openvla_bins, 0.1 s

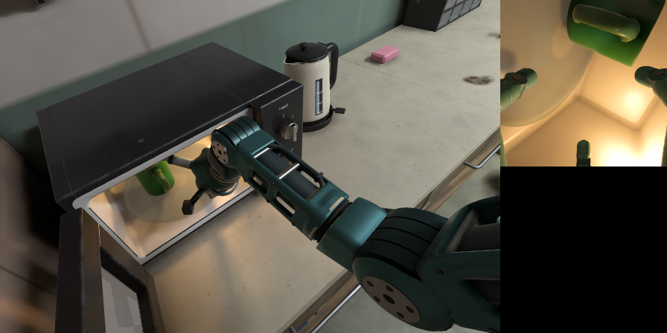R -127 -12 612, -53 -17 83, -21 -92 -33, 118, tips 0 -64 153, 60 35 153, -60 35 153. Camera 482, -13 -69 -72

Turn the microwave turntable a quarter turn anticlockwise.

125 122 125 129 125 130 231 128 127 128 128 128 128 128 128 128
